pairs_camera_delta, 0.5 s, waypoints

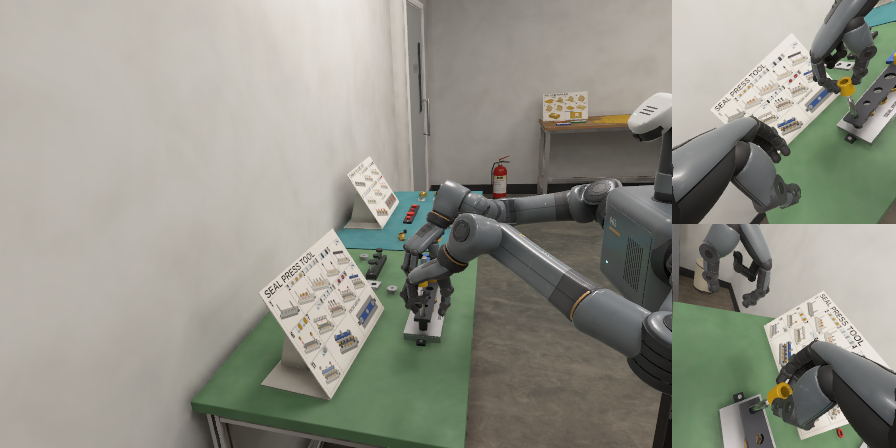R 232 136 1170, 10 94 33, -92 21 -32, 18, tips 17 31 122, 25 66 124, 6 67 124, -13 42 57. L 208 185 983, 10 94 32, 84 9 -53, 41, tips 17 -18 123, 26 -75 124, 6 -76 124, -13 -40 66. Base. Camera 721, -10 -94 -33

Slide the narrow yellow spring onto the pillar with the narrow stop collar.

R: position x=+1 y=+38 z=+15 rotation rx=-2.0 ry=+0.2 rz=-0.2 grip=-15 thumb thumb_x=+3 thumb_y=+22 thumb_z=-9 index index_x=-1 index_y=-13 index_z=-4 middle middle_x=+0 middle_y=-11 middle_z=-4 ring ring_x=+0 ring_y=+0 ring_z=+0 | L: position x=+0 y=+0 z=+0 grip=+1 thumb thumb_x=+0 thumb_y=+0 thumb_z=+0 index index_x=+0 index_y=-1 index_z=+0 middle middle_x=+0 middle_y=+0 middle_z=+0 ring ring_x=+0 ring_y=+0 ring_z=-1 | base forward=+0 left=+0 turn_left=+0.0
